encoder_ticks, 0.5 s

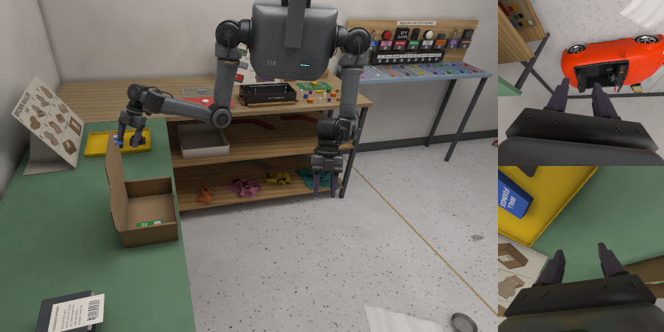R joints 7 2 63 112 47 -97 -96, 248 -645 918, 32 -24 -91, 25 95 -16, 63. L joints 16 4 -18 105 -17 -94 34, 559 127 971, 46 3 -89, 1 100 3, 44. Torso joints 485. Base. Camera 1406 -97 1632, -83 -2 -56, -6 100 5
2127,2065,2760,3319,2580,945,955,63,2235,2092,1838,3244,1859,976,2433,44,485,0,0,2048

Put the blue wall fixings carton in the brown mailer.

2175,2153,2948,3208,2433,906,693,63,2235,2092,1837,3244,1859,975,2433,44,485,0,0,2048
